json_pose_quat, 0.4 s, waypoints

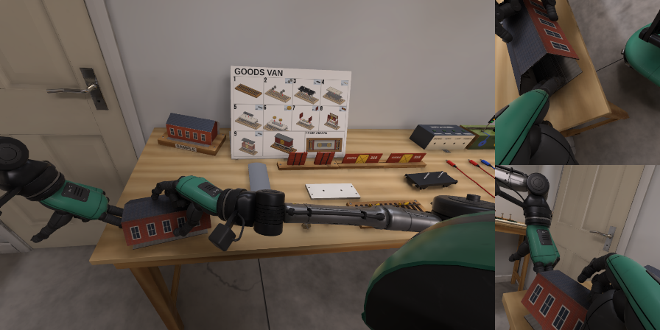R 442 -55 78, 34 59 -74, 80 23 55, 49, tips 15 2 122, 15 89 124, 6 43 74, -10 40 66, -21 39 59. L 510 107 15, 7 30 -95, 17 94 31, 96, tips 17 30 115, 27 -144 96, 4 -161 92, -8 -30 78, -19 -32 73. Base. Camera 136 -45 434, 65 -42 -63, -50 -87 7
{"right": {"position": [0.442, -0.055, 0.078], "rotation": [0.018, -0.506, -0.783, -0.363], "gripper": 0.049, "thumb": [0.015, 0.002, 0.122], "index": [0.015, 0.089, 0.124], "middle": [0.006, 0.043, 0.074], "ring": [-0.010, 0.040, 0.066], "little": [-0.021, 0.039, 0.059]}, "left": {"position": [0.510, 0.107, 0.015], "rotation": [0.020, 0.089, 0.984, 0.155], "gripper": 0.096, "thumb": [0.017, 0.030, 0.115], "index": [0.027, -0.144, 0.096], "middle": [0.004, -0.161, 0.092], "ring": [-0.008, -0.030, 0.078], "little": [-0.019, -0.032, 0.073]}, "base": [0.000, 0.000, 0.000]}

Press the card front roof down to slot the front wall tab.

{"right": {"position": [0.449, -0.056, 0.067], "rotation": [-0.010, -0.506, -0.778, -0.372], "gripper": 0.046, "thumb": [0.012, 0.006, 0.123], "index": [0.015, 0.088, 0.123], "middle": [0.006, 0.044, 0.073]}, "left": {"position": [0.510, 0.113, 0.004], "rotation": [0.016, 0.087, 0.977, 0.195], "index": [0.026, -0.137, 0.104], "middle": [0.003, -0.151, 0.105], "ring": [-0.009, -0.030, 0.078], "little": [-0.017, -0.033, 0.072]}}
